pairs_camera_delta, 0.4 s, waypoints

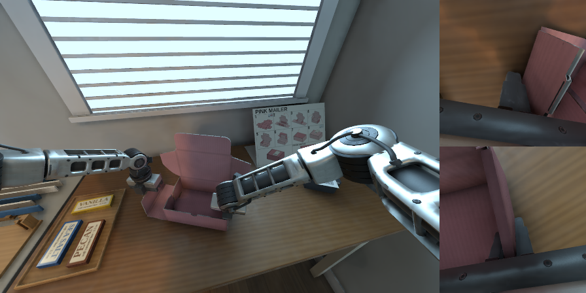R 36 240 563, 6 54 84, 99 10 -14, 9. L -278 210 608, 2 81 59, 99 8 -14, 0. Base. Camera 548, 0 -80 -59

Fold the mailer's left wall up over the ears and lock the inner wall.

R: position x=+0 y=+8 z=+4 rotation rx=+1.3 ry=-0.2 rz=-0.5 grip=-1 | L: position x=+17 y=-32 z=-26 rotation rx=-2.3 ry=+8.9 rz=-11.2 | base forward=+0 left=+0 turn_left=+0.0
